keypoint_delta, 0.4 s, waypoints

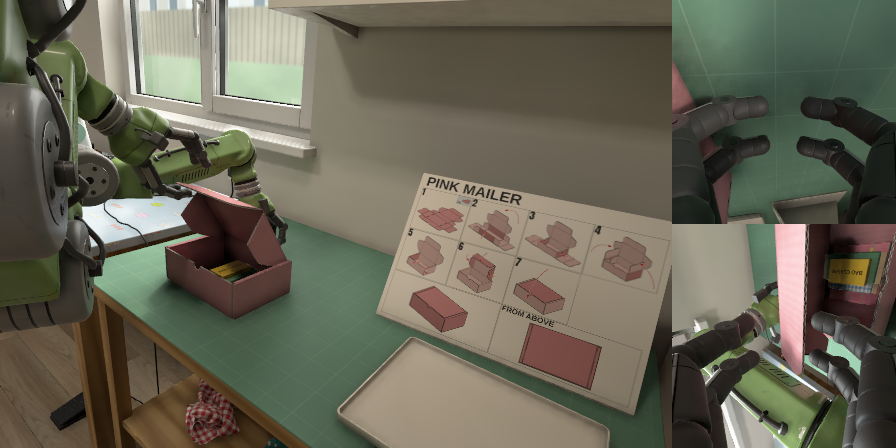R -252 177 699, 48 64 60, -40 77 -50, 46, tips 18 -31 147, 18 31 147, -18 31 147, -18 -31 147. L -132 397 871, 31 95 -7, 58 -13 80, 23, tips 19 19 131, 18 -19 130, -18 -19 131, -18 19 130. Base. Camera 417, 3 33 94, 100 -9 0

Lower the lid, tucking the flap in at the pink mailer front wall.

R538468550476563467459533446t500500500i500500500m500501500r500500501 L500500500498501496503499503t500500500i500500500m500500500r500500500 B500500500
